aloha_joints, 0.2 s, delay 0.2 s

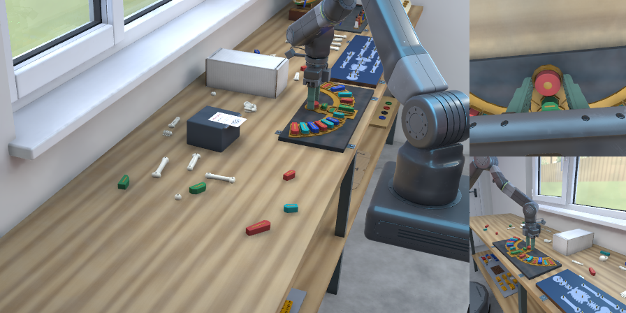R joints 45 60 65 0 56 -44, 446 -478 33, -2 1 -100, -1 -100 -1, 44. Torso joints 427. Base. Camera 35 1392 833, 30 -83 -47, -94 -35 3
[0.783, 1.048, 1.137, -0.006, 0.972, -0.772, 0.40, 0.427, 0.000, 0.000, 0.000]

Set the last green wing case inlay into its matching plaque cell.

[0.736, 0.962, 1.172, -0.005, 1.024, -0.731, 0.40, 0.427, 0.000, 0.000, -0.001]
